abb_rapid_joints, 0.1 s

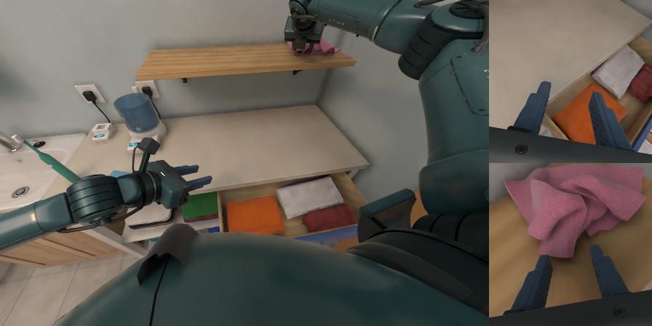R joints 111 41 -108 59 -121 70 65, 692 -468 1233, 57 -54 -62, -68 -73 1, 44. L joints 65 47 -83 133 -139 41 35, 388 -7 1055, 41 -74 -53, -88 -47 -1, 45. Torso joints 472. Base. Head -20 49. Camera 103 -27 1398, 62 -23 -75, -34 -94 0
T_ROB_R: MoveAbsJ [111.1,41.1,-108.0,58.9,-120.6,70.0,65.3], vmax, fine, tool0;
T_ROB_R: g_MoveTo 44.1;
T_ROB_L: MoveAbsJ [65.3,47.5,-82.7,133.2,-139.4,41.4,35.1], vmax, fine, tool0;
T_ROB_L: g_MoveTo 44.5;
Set_torso [472.4];
Set_base [0.0,0.0,0.0];
Set_head [-20.0,48.6];

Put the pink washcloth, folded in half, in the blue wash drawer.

T_ROB_R: MoveAbsJ [111.1,40.8,-108.0,58.4,-120.6,70.2,65.4], vmax, fine, tool0;
